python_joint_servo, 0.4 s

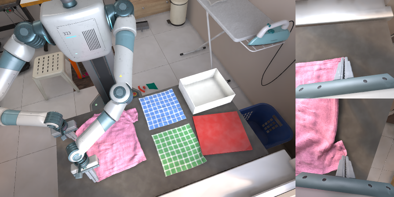R joints 55 51 -87 122 -122 82 -113, 440 -251 19, 0 -1 -100, 10 -99 1, 2. L joints 68 -12 -94 48 53 -69 75, 719 -152 18, 34 3 -94, 11 -99 1, 2. Torso joints 719. Base. Camera 948 152 1048, -53 9 -85, 28 96 -7
right.servo_j([0.958, 0.893, -1.512, 2.131, -2.129, 1.435, -1.977])
right.gripper.move(0.002)
left.servo_j([1.181, -0.210, -1.648, 0.833, 0.928, -1.199, 1.311])
left.gripper.move(0.002)
torso.move(0.719)
base.move(0.000, 0.000, 0.000)

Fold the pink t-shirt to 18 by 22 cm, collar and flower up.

right.servo_j([1.034, 0.821, -1.508, 2.210, -2.093, 1.622, -1.857])
right.gripper.move(0.001)
left.servo_j([1.190, -0.110, -1.611, 0.998, 0.922, -1.178, 1.368])
left.gripper.move(0.000)
